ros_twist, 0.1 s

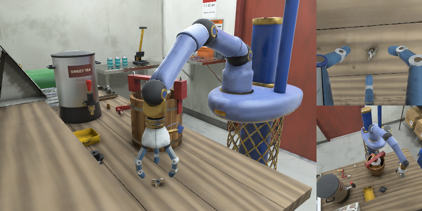R 651 124 837, -1 0 -100, 61 79 0, 85, tips 0 -51 146, 44 25 146, -44 25 147. Base. Camera 1057 656 1266, -59 -75 -31, -78 62 -2

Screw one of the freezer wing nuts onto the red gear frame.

twist: {linear: {x: 0.001, y: 0.019, z: -0.024}, angular: {x: 0.03, y: -0.01, z: 0.00}}
gripper: {position: 0.084}
thumb: {thumb_x: 0.000, thumb_y: 0.020, thumb_z: 0.002}
index: {index_x: -0.021, index_y: -0.005, index_z: 0.001}
middle: {middle_x: 0.010, middle_y: -0.005, middle_z: 0.000}
cmd_vel: {linear: {x: 0.000, y: 0.000}, angular: {z: 0.00}}
